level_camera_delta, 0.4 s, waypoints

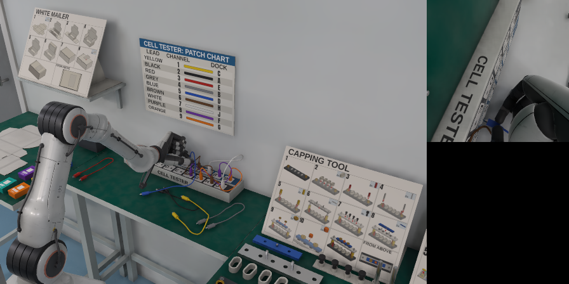R -94 909 1490, 86 41 31, -34 0 94, 0, tips 24 53 154, 26 79 156, 9 64 89, -14 61 80, -31 59 72. Base. Camera 983, 0 49 87, 100 1 0

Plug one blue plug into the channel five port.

R500507500500500500501t501510496i501490495m500500500r500500500l501500500
